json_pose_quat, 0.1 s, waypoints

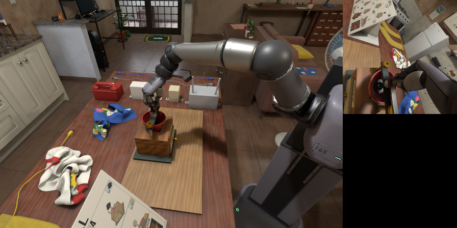R 383 -523 1093, 1 -1 -100, 97 -23 2, 0, tips 13 36 104, 20 40 105, 5 40 101, -8 34 50. Base. Camera 713 -104 1501, -54 -54 -65, -70 72 -1
{"arm": {"position": [0.383, -0.523, 1.093], "rotation": [0.010, 0.783, 0.621, 0.002], "gripper": 0.000, "thumb": [0.013, 0.036, 0.104], "index": [0.020, 0.040, 0.105], "middle": [0.005, 0.040, 0.101], "ring": [-0.008, 0.034, 0.050]}, "base": [0.000, 0.000, 0.000]}

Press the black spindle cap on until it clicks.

{"arm": {"position": [0.383, -0.525, 1.086], "rotation": [0.002, 0.786, 0.618, 0.004], "thumb": [0.014, 0.042, 0.102], "index": [0.018, 0.036, 0.103], "middle": [0.005, 0.041, 0.104]}, "base": [-0.001, 0.000, 0.000]}
